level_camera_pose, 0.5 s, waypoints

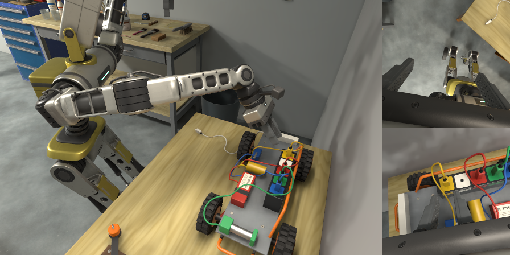R 247 470 566, 55 78 -30, -48 0 -88, 26. L -88 229 1063, 0 100 0, -7 0 -100, 110. Base. Camera 669, 0 61 79, 100 0 0
R562617392555578470452500412026 L478557516500600500493500400110 B500500500

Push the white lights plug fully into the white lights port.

R535618424510599492441500419026
